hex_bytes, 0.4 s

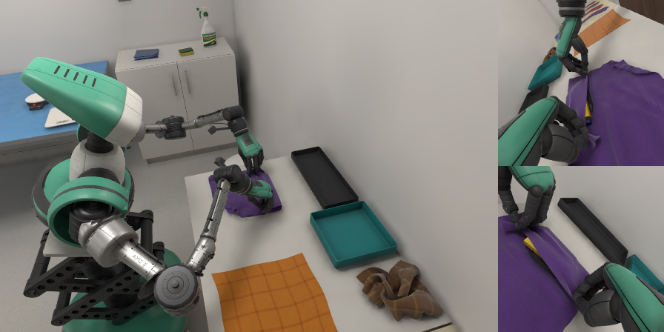R -8 771 746, 0 100 0, 87 0 48, 0, tips 15 51 120, 21 55 125, 4 54 125, -12 50 121, -27 52 109. L -41 766 932, 4 100 -5, -53 6 85, 0, tips 14 -45 122, 20 -56 126, 4 -54 125, -13 -49 122, -27 -52 109. Base. Camera 802, -3 63 78, 100 5 0

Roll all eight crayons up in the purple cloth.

7FA80486F800800800FFF8008008008008008007FE7F280380080080080080080080D80083A800800800FFF800800800800800800800800800800800800800800800800800800
